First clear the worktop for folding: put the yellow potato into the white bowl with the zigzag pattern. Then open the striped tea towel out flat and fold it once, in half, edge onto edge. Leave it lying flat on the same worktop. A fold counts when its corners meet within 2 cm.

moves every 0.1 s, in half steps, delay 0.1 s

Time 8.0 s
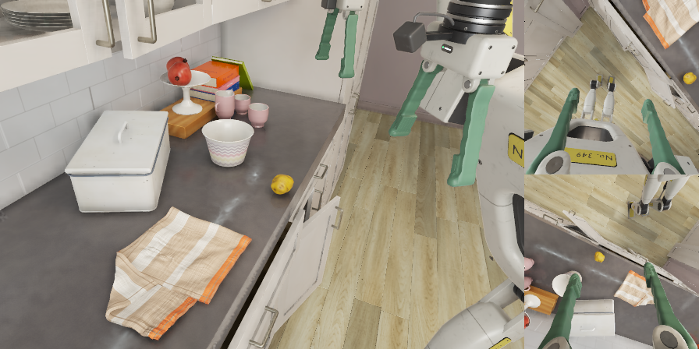C533 R546559456500600500524500403124e612484489 L563562360500600500476500597124e592486292

hold
R500508500 L500508500
R499524499e489524506 L499524499501500499500e490522496
R497538500501500499500e485544507 L496544499e483544492
R497544500e487554507 L493558499501500496500e477558492
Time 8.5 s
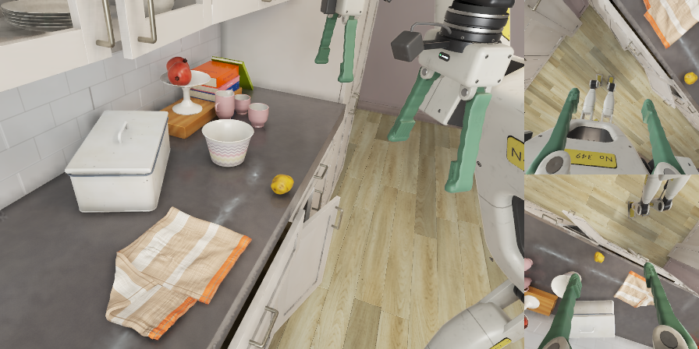C533 R545564456501600500524500403124e610489491 L563567359501600501476500597124e590491291

R499538501e494550506 L493554499503500494500e479554493
R503528500499500501500e501540501 L496540499501500496500e486544497
Re506520500 L499518499e496522502
hold
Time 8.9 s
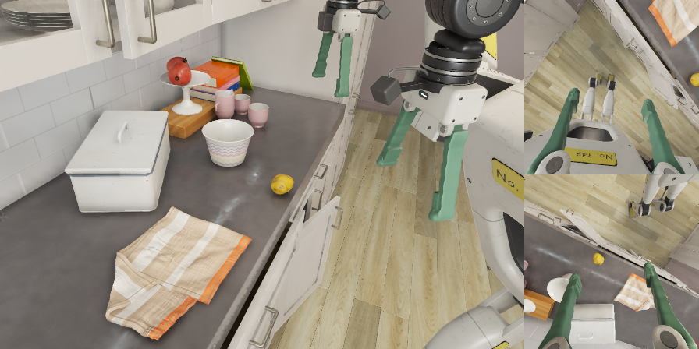C533 R545570456500600500524500403124e610498491 L561576359504600501476500597124e587500290

R501498501
hold
hold
R496512502501488501476e506498497
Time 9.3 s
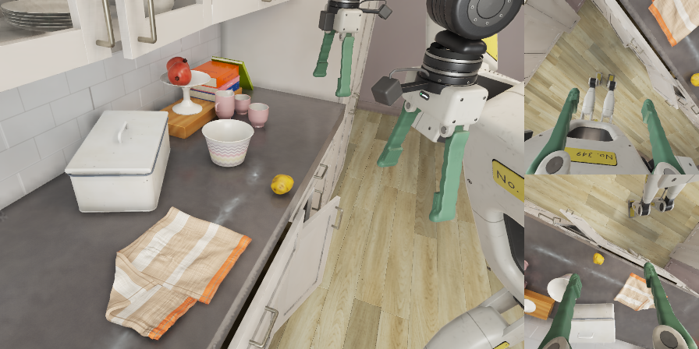C533 R545570456500600500524500403124e610497491 L561576359504600501476499597124e587500290

R494524506503472503500e513496495
R493534510504460504500e509504505
R489540512503452506500
R485544513504448507500
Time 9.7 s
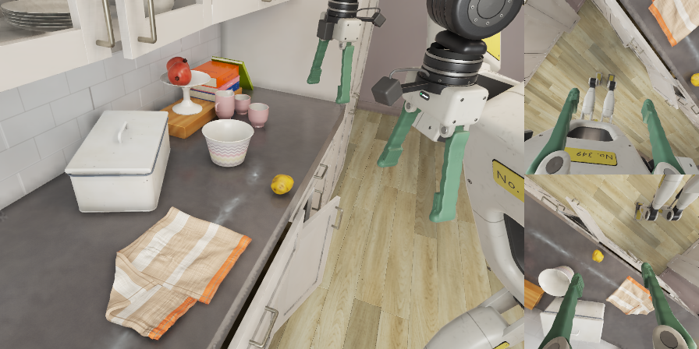C533 R544577457497600502549503413102e611498493 L562576359504600501476499597124e587500290

R483546515504446507500
R486546514504446507500
R489546512504444507500
R488544510506444506500
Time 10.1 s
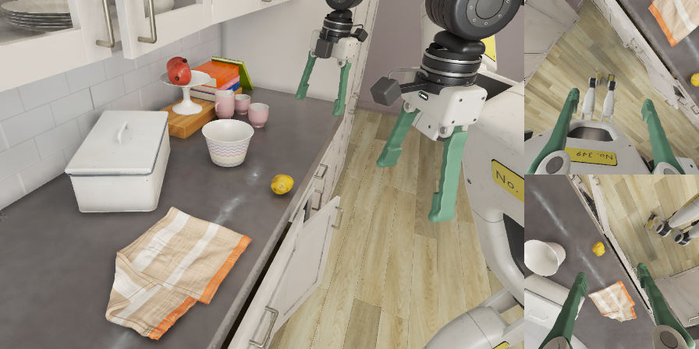C533 R541587460491600503580508440100e610504499 L561576359504600501476499597124e587500290

R486544512506446506500
R485546513504446507500
R485546513506446508500
R488546513507446507500
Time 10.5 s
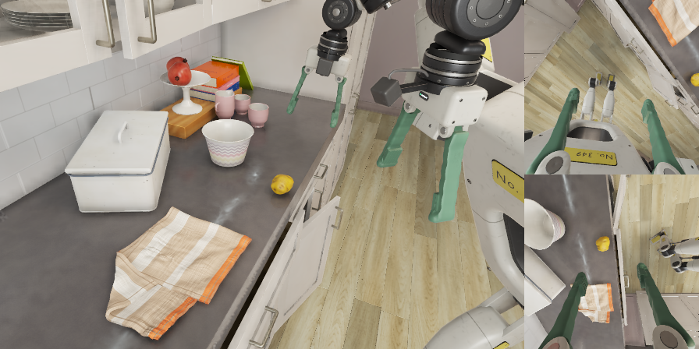C533 R537596463486599502596514477100e608511505 L561576359504600501476499597124e587500290

R488546513510446504500
R486546512511446505500
R488546513513446504500
R488546513516446504500
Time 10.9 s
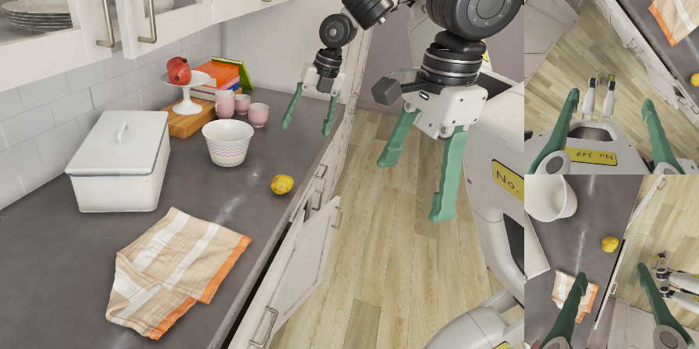C533 R535606466482598503597518519100e605517510 L561576359504600501476499597124e587500290

R486544514516446504500
R488544513516448504500
R488544513517448505500
R486546512518448504500
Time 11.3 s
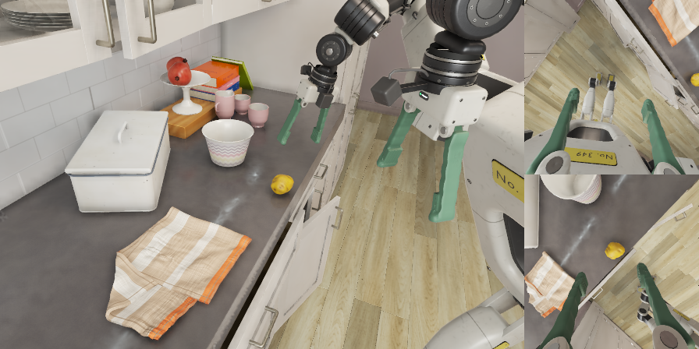C533 R532616469477597506581516556100e600522513 L561576359504600501476499597124e587500290

R486546512518448504500
R485546513516448504500
R486544514516448504500
R488542513516450504500
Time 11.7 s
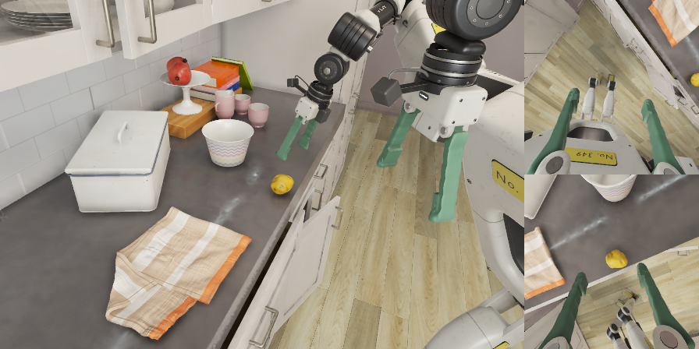C533 R529626471472596508553509585100e597529516 L561576359504600501476499597124e587500290

R490538510516454504500
R492532509514462503500
R493524507511470503500
R496514504506484503500
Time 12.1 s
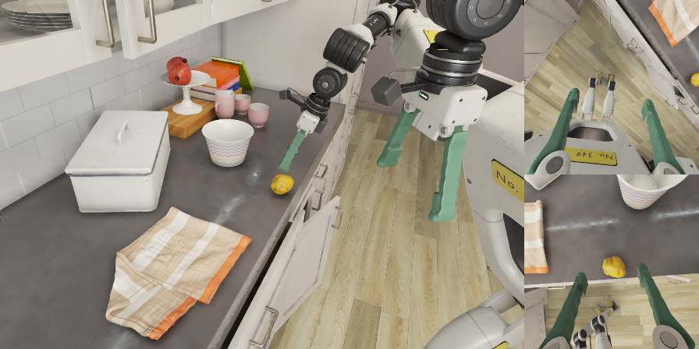C533 R527633473468594508526500597100e595536519 L561576359504600501476499597124e587500290

R499504501501494501500
hold
hold
R500524500
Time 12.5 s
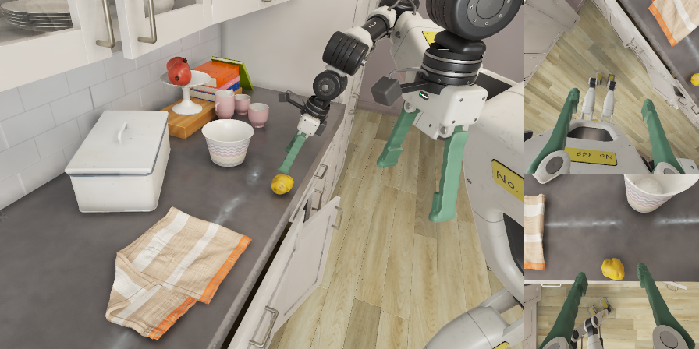C533 R527634473467594508523500597100e596537520 L561576359504600501476499597124e587500290

R499548501500498500500
R494564503501496499500
R494566503
R496564502500498500500
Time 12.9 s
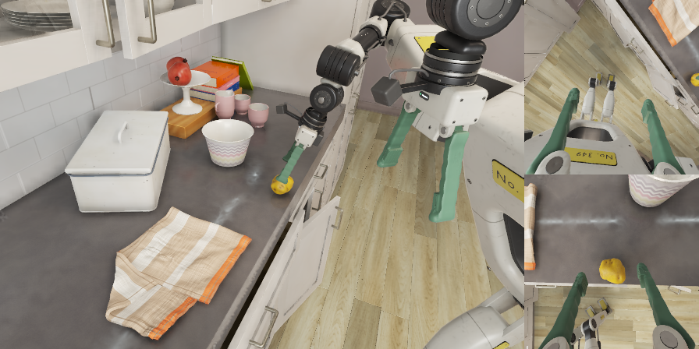C533 R526646474468594508521499598100e591546522 L561576359504600501476499597124e587500290

R496556502
R496546502
R496536502
R497520500
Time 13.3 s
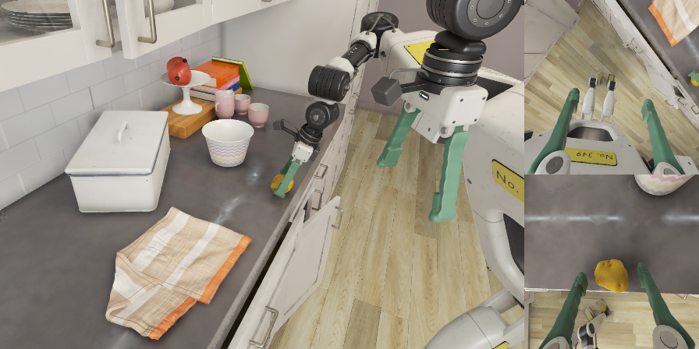C533 R525656474467594508521499598100e588553523 L561576359504600501476499597124e587500290

hold
hold
hold
R500500500
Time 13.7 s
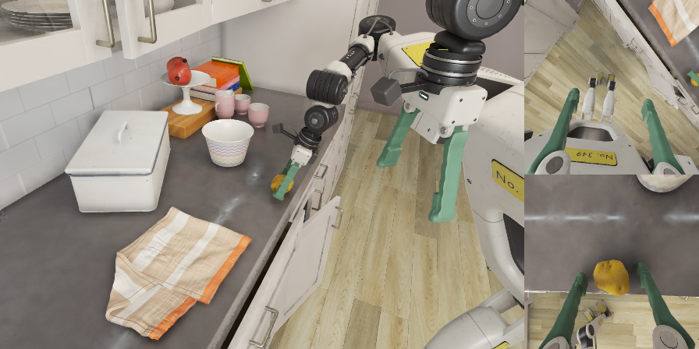C533 R525657474467594508521499598100e588554523 L561576359504600501476499597124e587500290

R500500500500500500460
R500500500500500500460
R500500500500500500460
R500500500500500500460
R500500500500500500460
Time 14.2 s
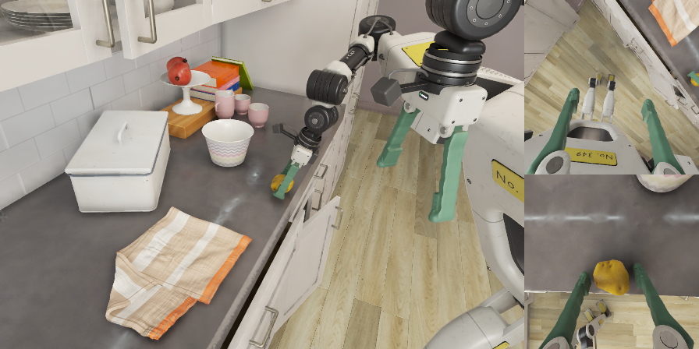C533 R525657474467594508521499598073e588554523 L561576359504600501476500597124e587500290

R500500500500500500460
R500500500500500500460
R500500500500500500490
R500500500500500500490
R500500500500500500490
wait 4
R500476500501500501507
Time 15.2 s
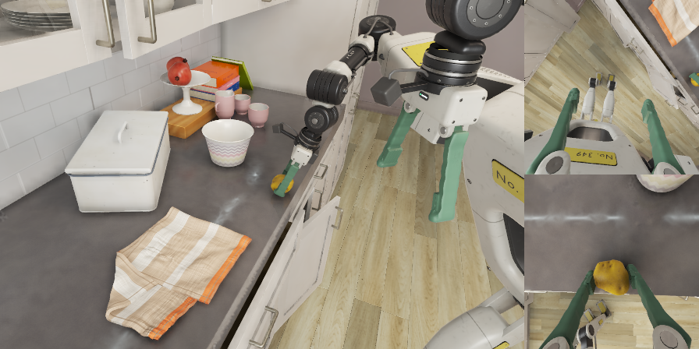C533 R525657474467594508521499598061e588554523 L561576359504600501476500597124e587500290

R499452501
R494436506501502501500
R489430512502504504500
R478418523503508508500
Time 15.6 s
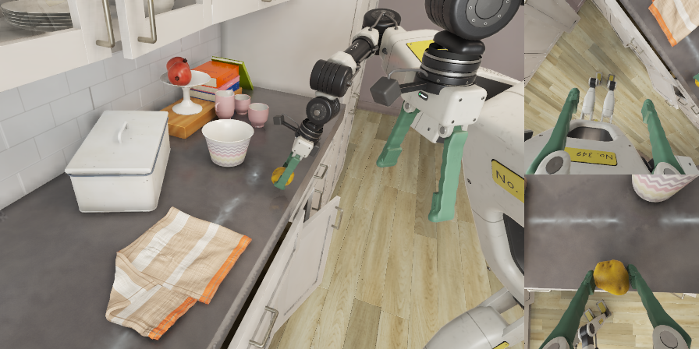C533 R524647475466594509522499598062e591546522 L561576359504600501476500597124e587500290

R467410532505512513500
R461408538505516515500
R456414543506514514500
R443442556503510508500
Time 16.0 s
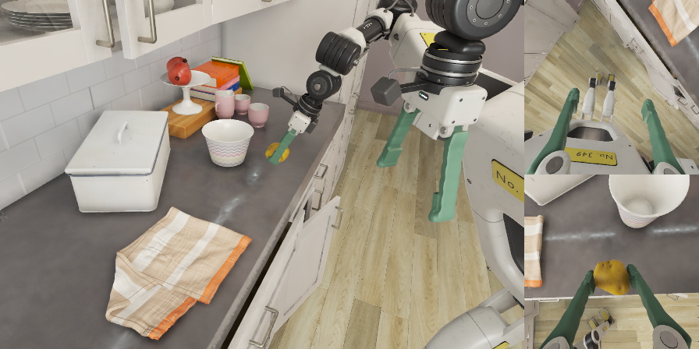C533 R517628482458590515531498595062e597535519 L561576359504600501476500597124e587500290

R431472569502504504500
R423492578
R423496578
R423498575
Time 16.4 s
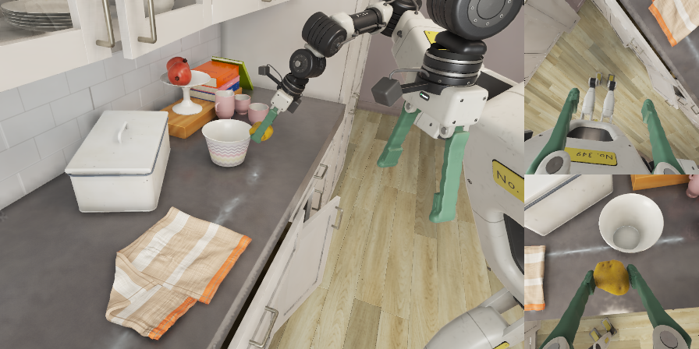C533 R502622497457589517533499594062e595538520 L561576359504600501476499597124e587500290

R424496574
R429496571
R435498565
R445498555
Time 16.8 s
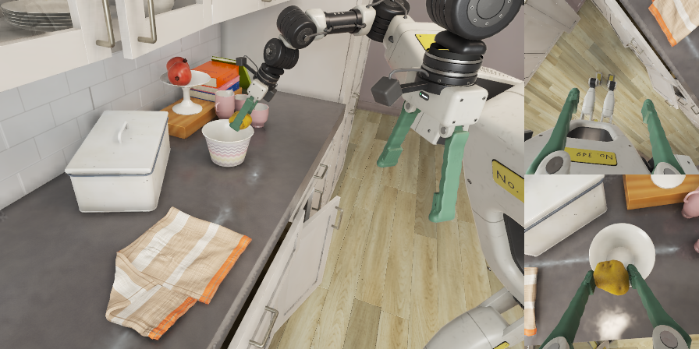C533 R486621512457589517533498594062e587540519 L561576359504600501476499597124e587500290

R457498542
R476498522
hold
R500498500
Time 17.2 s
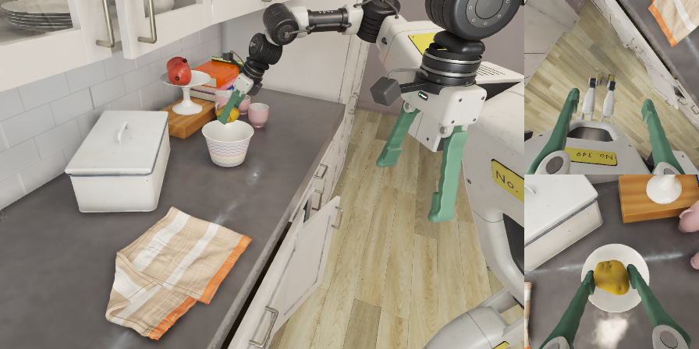C533 R478621519456588517533498594062e584540518 L561576359504600501476500597124e587500290

hold
R500504500
R501526501500500497500
R503552503497500494500
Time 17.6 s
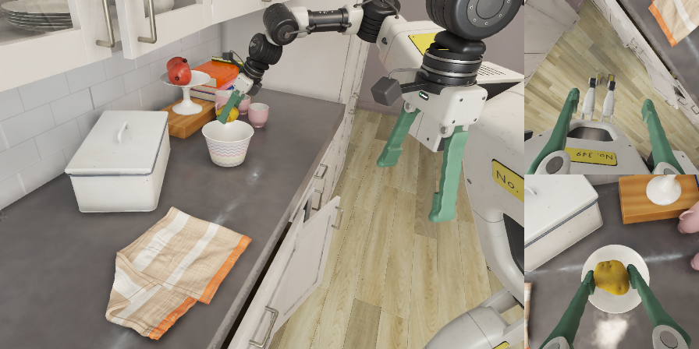C533 R478622519456588517533498594062e583541518 L561576359504600501476500597124e587500290

R504574504496502493500
R504584504496502493500
R504582501497500494500
R503572500
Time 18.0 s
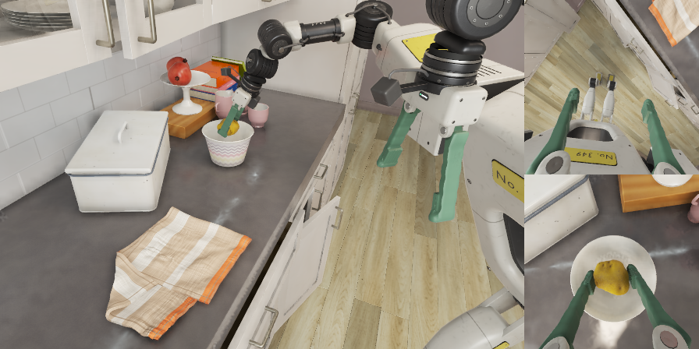C533 R479638520461591515534499594062e579547518 L561576359504600501476500597124e587500290

R501566499
R500562500
R500552500
R500538500
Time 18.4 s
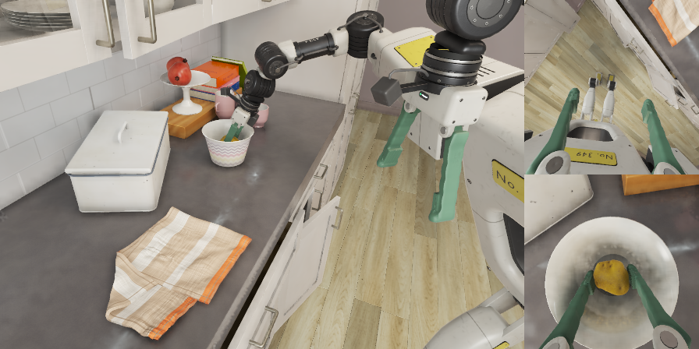C533 R480652520462591515534499594062e577553519 L561576359504600501476499597124e587500290

R501518499
R501504499
hold
hold
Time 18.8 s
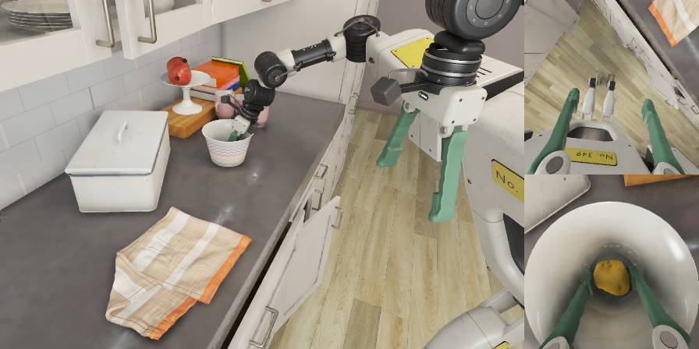C533 R480656520462591515534499594062e576555519 L561576359504600501476500597124e587500290

R500500500501500499516
hold
R500500500500500500500
hold
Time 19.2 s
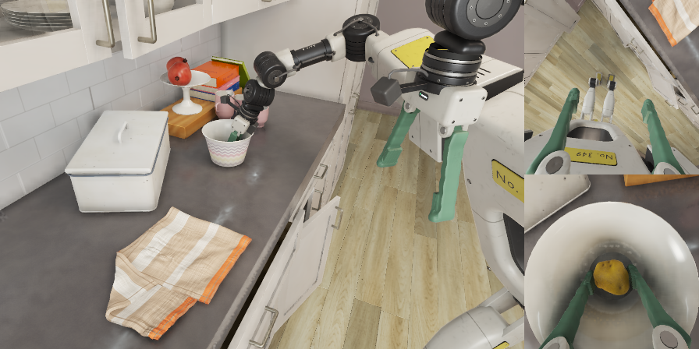C533 R480656520462591515534498594071e576554519 L561576359504600501476500597124e587500290

hold
hold
hold
hold
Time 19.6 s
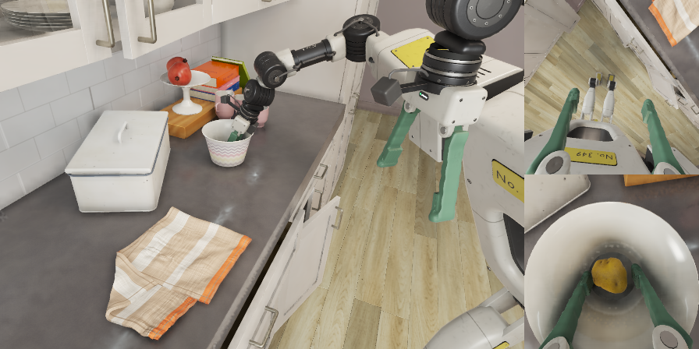C533 R480656520462591515534499594078e576554519 L561576359504600501476500597124e587500290

R509496520
R515494539
R521498548
R519502543
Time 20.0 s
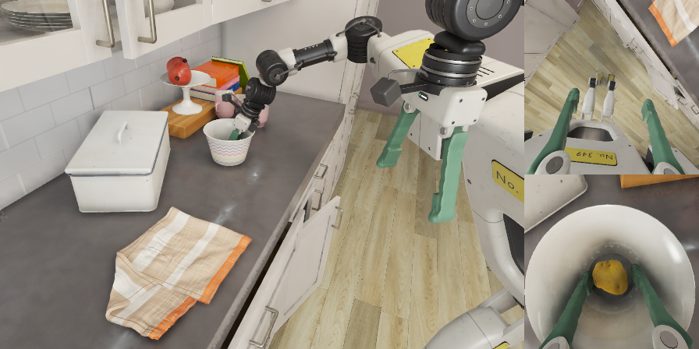C533 R481655524462591515533499594077e580556521 L561576359504600502476499597124e587500290

R513502529
R506502514
hold
hold
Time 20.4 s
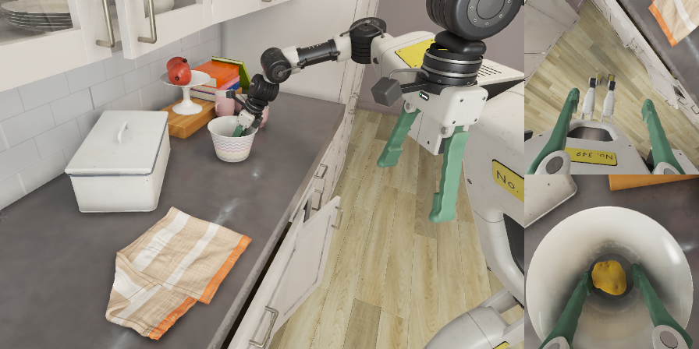C533 R483655529462591515533499594077e582556521 L561576359504600501476499597124e587500290

R502476504
R502446504
R499418501500502503500
R499404499502502507500
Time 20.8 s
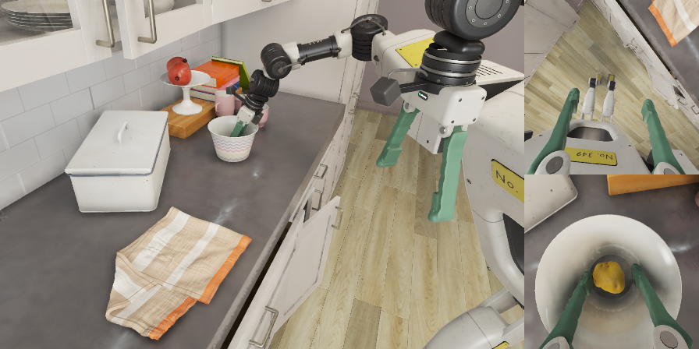C533 R483647530462591515534499594078e583550521 L561576359504600501476500597124e587500290

R499388499505502513500e537432491
R497384492506504520500e545434490
R492414451505500518500
R484454404503496514500
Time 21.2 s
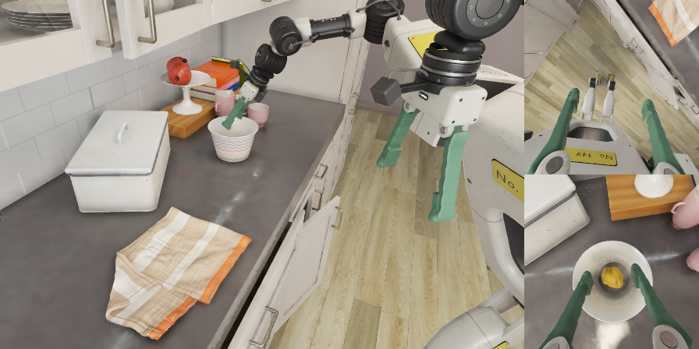C533 R482624528452586519536500593078e591538519 L561576359504600501476500597124e587500290

R477482379504492510500
R477494373503492508500
R479500372503490508500
R480502373502490510500
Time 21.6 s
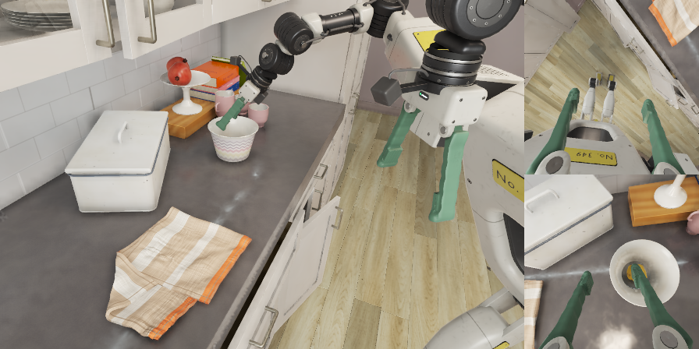C533 R478620502444581519531500595078e585535516 L561576359504600501476500597124e587500290

R482514377500490508500
R482526383500490508500
R480536384502490507500
R480538384499490507500
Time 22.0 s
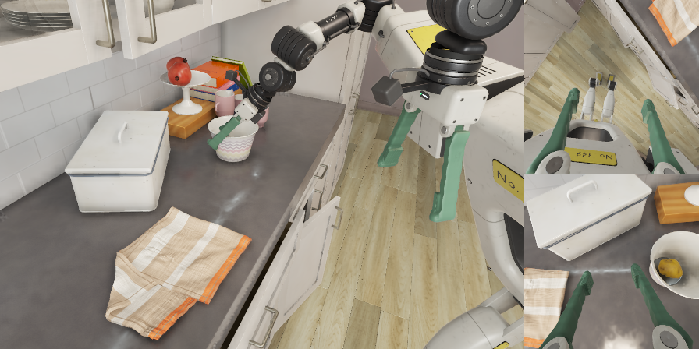C533 R475624476438577516525499597078e569529505 L562576359504600501476500597124e587500290

R480538382499490507500
R482538380500490508500
R483540376500488508500
R482540375500488508500
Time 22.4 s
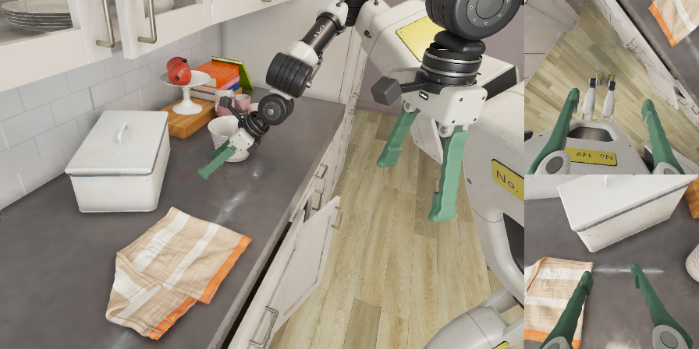C533 R471633450433573513518500598078e550525486 L561576359504600501476500597124e587500290

R479538377499490507500e417536416
R480538379500490506500e422572442
R483536390502490507500e432584455
R485532403500490508500e444582457
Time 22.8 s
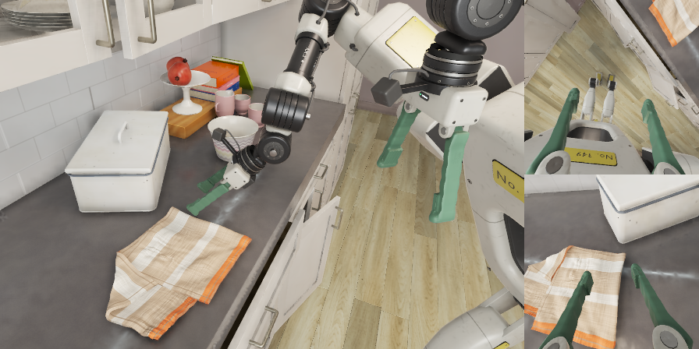C533 R467641424429570508511500599078e533537469 L561576359504600501476500597124e587500290

R490538427e457580470
R493548452500496503500e470578485
R495552476500496503500e482574502
R498546493e492566514
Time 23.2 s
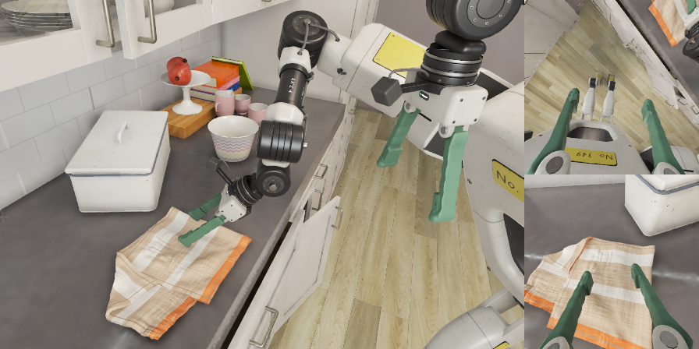C533 R465650409427568505507499600078e525553464 L561576359504600501476499597124e587500290

R501530501e496542516
Re499516510
hold
R501502499
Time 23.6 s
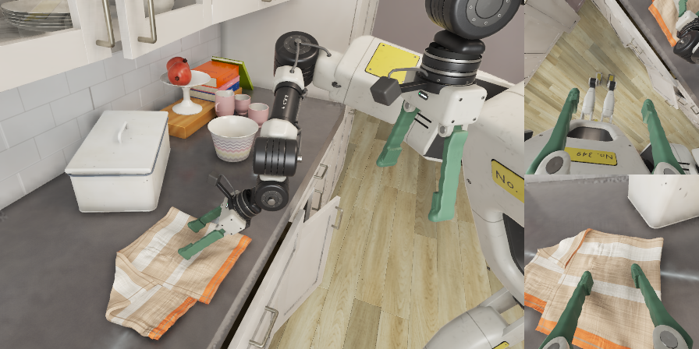C533 R465655409426567505506500600078e525559466 L561576359504600501476500597124e587500290

R500500500500500500532
R500504500
R500508500
R500512500
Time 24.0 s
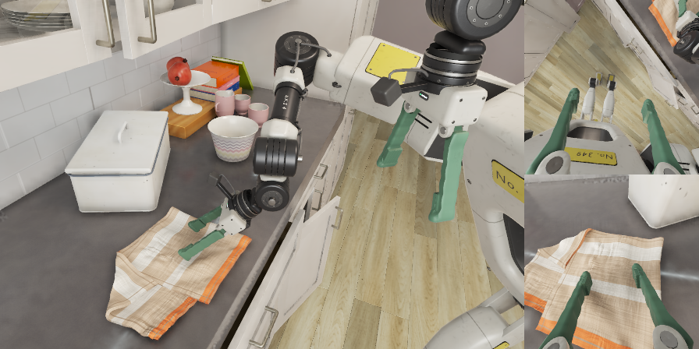C533 R465656409426567505506500600094e525559466 L561576359504600501476500597124e587500290

R500512500
R500512500
R500512500
R500510500
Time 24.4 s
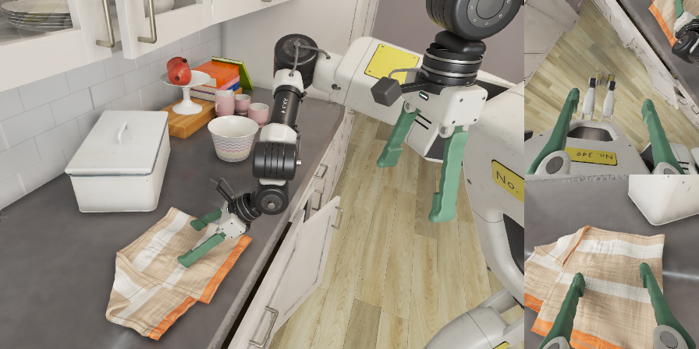C533 R465658409426567505506500600110e524561466 L561576359504600501476500597124e587500290

R500510500
R500500500
hold
hold
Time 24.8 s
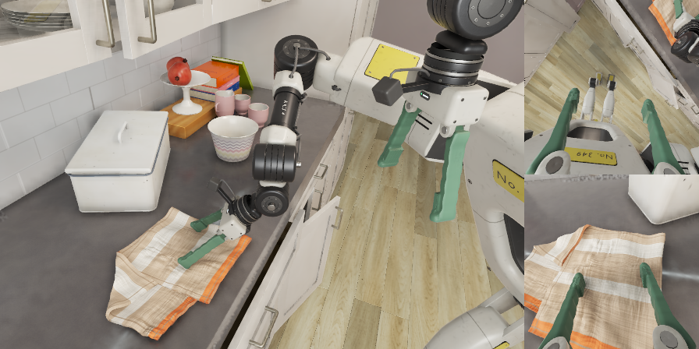C533 R465658409426567505506500600110e524561466 L562576359504600501476499597124e587500290

hold
hold
hold
R500504500
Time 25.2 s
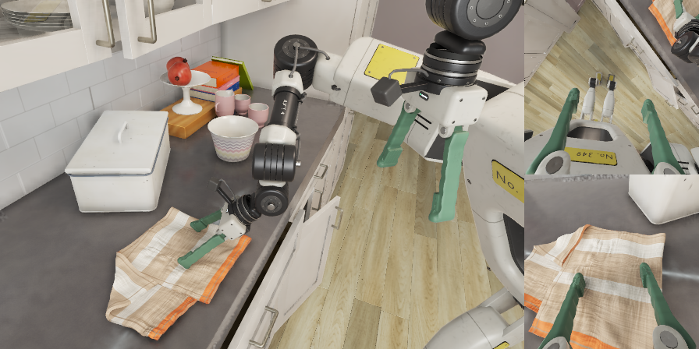C533 R465659409426567505506500600110e524561466 L562576359504600501476499597124e587500290

R502506504
R506504520499496501500
R509504537500492500500
R510506548500490500500
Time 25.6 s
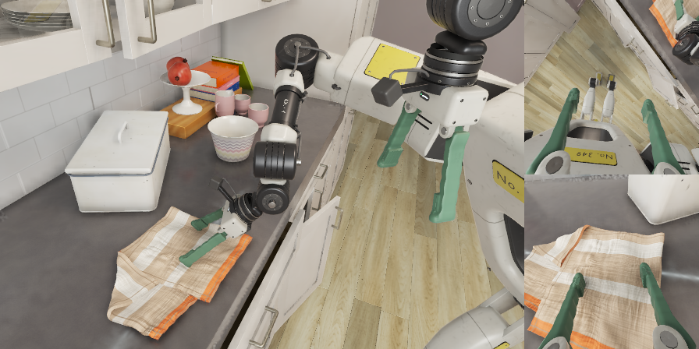C533 R466659413426567503504500600110e527561471 L561576359504600502476499597124e587500290

R510506548500488500500
R511504544500488500500
R509504537499490499500
R505504524
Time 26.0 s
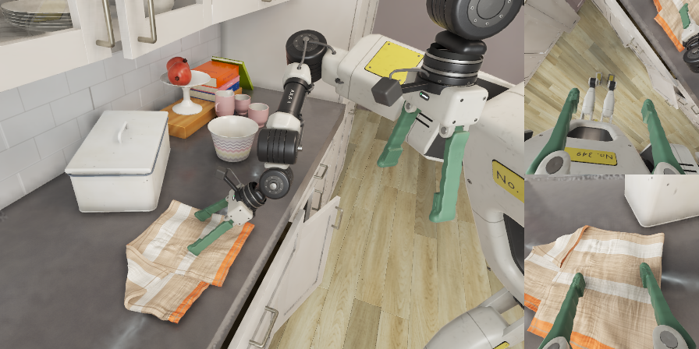C533 R468659421425567497496500600110e535561487 L562576359504600502476499597124e587500290

hold
hold
hold
R500480500
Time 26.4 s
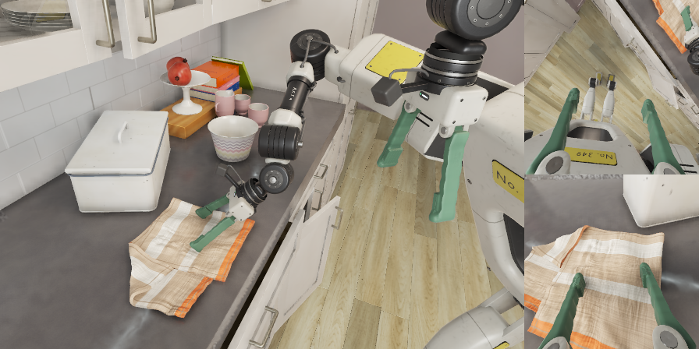C533 R468659423426567496495500600110e536561488 L561576359504600501476499597124e587500290

R497456494500498500500e509482505
R479450464500492500500
R467464430500486500500
R454472406500482503500
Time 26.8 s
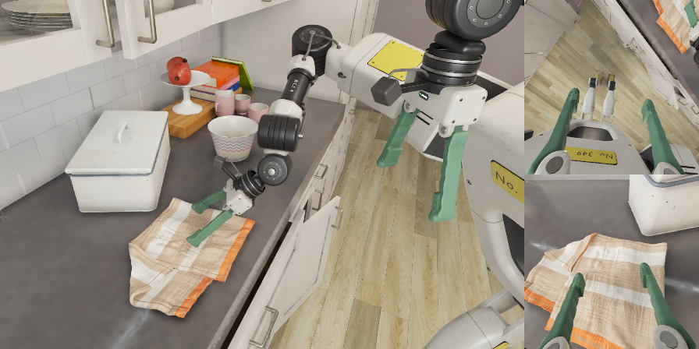C533 R464650415426567492490500599110e535557485 L562576359504600501476500597124e587500290

R452482402500480503500
R455486410500482503500
R461488422500484503500e476504455
R469490434497486503500e482508469
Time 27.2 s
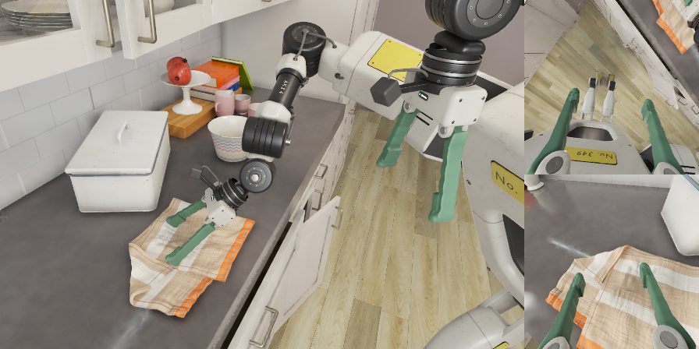C533 R455647396426565483477499597110e528555473 L561576359504600501476500597124e587500290

R476492450499488501500
R485496472
hold
R500498500499500501500
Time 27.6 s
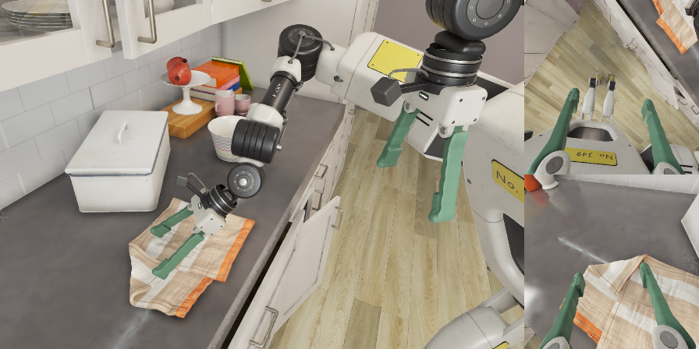C533 R452646389427565479472500596110e526555469 L561576359504600501476499597124e587500290

hold
R503502500499500501460
R515508495497502506460
R529514489497506509460
